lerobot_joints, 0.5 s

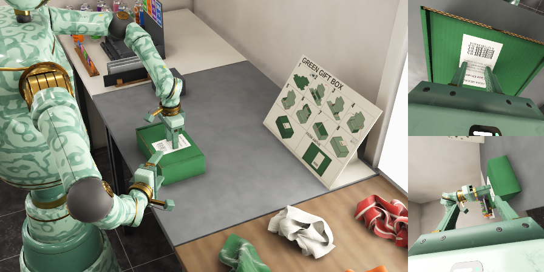R joints 3 79 -65 119 41 47 -116, 307 -233 975, 67 74 -7, -6 -5 -100, 80. L joints 86 -1 -114 79 108 -76 106, 418 -44 906, 0 0 -100, -4 100 0, 40. Torso joints 411. Base. Camera -36 -1316 1903, 33 74 -59, 91 -41 -1
{"right_j1.pos": 3.2, "right_j2.pos": 79.2, "right_j3.pos": -64.7, "right_j4.pos": 119.1, "right_j5.pos": 40.8, "right_j6.pos": 47.4, "right_j7.pos": -115.6, "right_grip.pos": 73, "left_j1.pos": 86.2, "left_j2.pos": -0.8, "left_j3.pos": -114.0, "left_j4.pos": 78.7, "left_j5.pos": 108.0, "left_j6.pos": -76.5, "left_j7.pos": 105.8, "left_grip.pos": 36, "t1.pos": 410.7, "forward.pos": 0.0, "left.pos": 0.0, "turn_left.pos": 0.0}

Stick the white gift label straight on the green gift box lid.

{"right_j1.pos": 3.4, "right_j2.pos": 80.6, "right_j3.pos": -64.5, "right_j4.pos": 118.5, "right_j5.pos": 39.5, "right_j6.pos": 49.1, "right_j7.pos": -113.8, "right_grip.pos": 73, "left_j1.pos": 88.1, "left_j2.pos": 0.4, "left_j3.pos": -114.7, "left_j4.pos": 86.5, "left_j5.pos": 107.0, "left_j6.pos": -76.0, "left_j7.pos": 112.0, "left_grip.pos": 36, "t1.pos": 410.4, "forward.pos": -0.1, "left.pos": -0.2, "turn_left.pos": 0.0}
